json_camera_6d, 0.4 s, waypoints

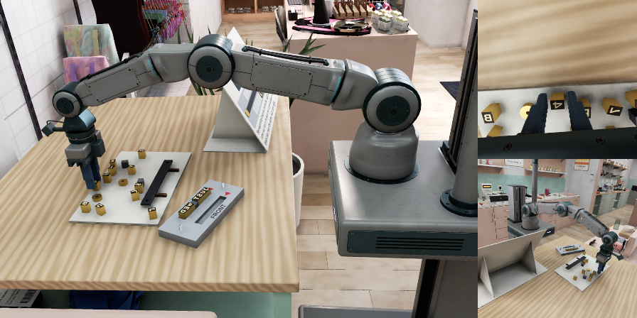R -375 56 1152, 6 87 49, 11 -49 86, 26. Base. Camera 629, -6 -87 -49
{"arm": {"position": [-0.375, 0.056, 1.152], "rotation": [-0.992, -0.004, 0.128, 0.114, -0.492, 0.863], "gripper": 0.026}, "base": [0.000, 0.000, 0.000]}

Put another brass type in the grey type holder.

{"arm": {"position": [-0.375, 0.057, 1.152], "rotation": [-0.992, -0.004, 0.129, 0.114, -0.492, 0.863], "gripper": 0.010}, "base": [0.000, 0.000, 0.000]}
